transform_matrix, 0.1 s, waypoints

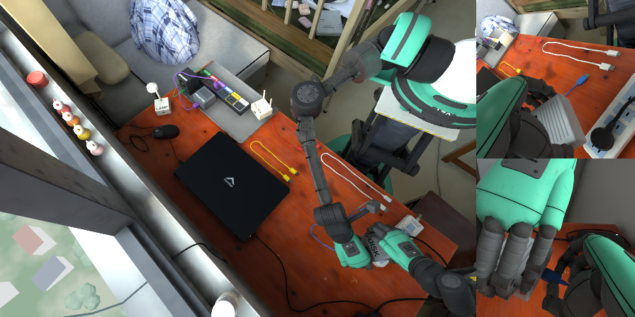R 584 -33 97, -28 33 -90, 68 73 6, 4, tips 19 34 107, 18 60 108, 6 45 63, -10 43 56, -22 42 51. L 540 20 121, 0 1 -100, 72 70 1, 69, tips 13 -10 124, 22 -93 125, 5 -94 125, -11 -95 121, -28 -89 109. Base. Camera 785 -310 878, -34 -23 -91, -49 87 -3
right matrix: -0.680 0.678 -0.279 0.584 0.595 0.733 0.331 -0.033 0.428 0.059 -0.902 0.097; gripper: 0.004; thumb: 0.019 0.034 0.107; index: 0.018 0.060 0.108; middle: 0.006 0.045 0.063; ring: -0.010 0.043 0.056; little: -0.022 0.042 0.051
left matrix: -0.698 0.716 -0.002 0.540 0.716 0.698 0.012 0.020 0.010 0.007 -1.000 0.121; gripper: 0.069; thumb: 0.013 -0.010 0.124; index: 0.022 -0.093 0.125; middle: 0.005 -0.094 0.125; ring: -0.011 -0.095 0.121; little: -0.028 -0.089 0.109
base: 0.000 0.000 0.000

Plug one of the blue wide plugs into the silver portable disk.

right matrix: -0.677 0.677 -0.289 0.580 0.596 0.735 0.324 -0.027 0.432 0.047 -0.901 0.097; gripper: 0.000; thumb: 0.023 0.063 0.084; index: 0.025 0.032 0.084; ring: -0.010 0.042 0.056
left matrix: -0.700 0.714 0.007 0.540 0.714 0.700 0.006 0.019 -0.001 0.009 -1.000 0.122; gripper: 0.054; thumb: 0.017 -0.069 0.100; index: 0.020 -0.057 0.121; middle: 0.004 -0.074 0.123; ring: -0.011 -0.084 0.121
